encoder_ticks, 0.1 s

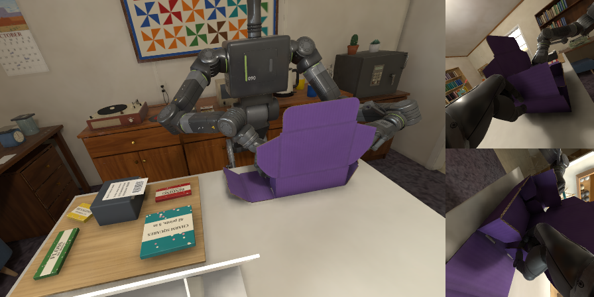R joints 50 38 -53 96 71 -58 -54, 525 -112 37, 42 -2 -91, 5 100 1, 0, tips 18 38 107, 19 51 108, 7 45 62, -10 43 56, -22 42 51. L joints 32 22 -4 78 92 -80 -55, 520 156 80, 6 -62 -78, -39 71 -59, 0, tips 15 -37 124, 16 -57 125, 6 -44 74, -10 -40 66, -21 -39 60. Torso joints 340. Base. Camera 1023 -314 458, -87 9 -49, 16 98 -10
2618,2480,1441,3136,2853,1390,1439,0,18,38,107,19,51,108,7,45,62,-10,43,56,-22,42,51,2412,2297,2000,2934,3092,1136,1418,0,15,-37,124,16,-57,125,6,-44,74,-10,-40,66,-21,-39,60,340,0,0,2048

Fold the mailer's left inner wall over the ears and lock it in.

2617,2479,1440,3132,2854,1391,1435,0,19,54,98,23,34,92,7,45,62,-10,43,56,-22,42,51,2441,2281,1982,2903,3107,1105,1350,0,15,-36,124,16,-60,126,6,-44,74,-10,-40,66,-21,-39,60,340,0,0,2048
